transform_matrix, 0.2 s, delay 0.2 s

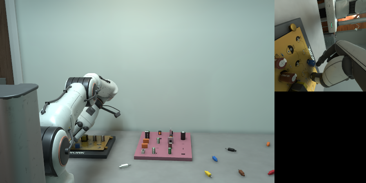R 658 150 57, -9 67 -73, -100 -9 5, 11, tips 32 43 178, 30 93 181, 8 57 91, -14 54 83, -30 53 77. Base. Camera -658 -344 593, 96 14 -23, 13 -99 -3
matrix: 0.031 -0.995 -0.095 0.658 -0.736 -0.087 0.672 0.150 -0.677 0.049 -0.735 0.057; gripper: 0.011; thumb: 0.032 0.043 0.178; index: 0.030 0.093 0.181; middle: 0.008 0.057 0.091; ring: -0.014 0.054 0.083; little: -0.030 0.053 0.077
base: 0.000 0.000 0.000

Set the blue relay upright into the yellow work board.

matrix: 0.043 -0.996 -0.082 0.657 -0.734 -0.087 0.673 0.150 -0.678 0.031 -0.735 0.062; gripper: 0.009; thumb: 0.035 0.044 0.178; middle: 0.008 0.058 0.091; little: -0.029 0.053 0.078
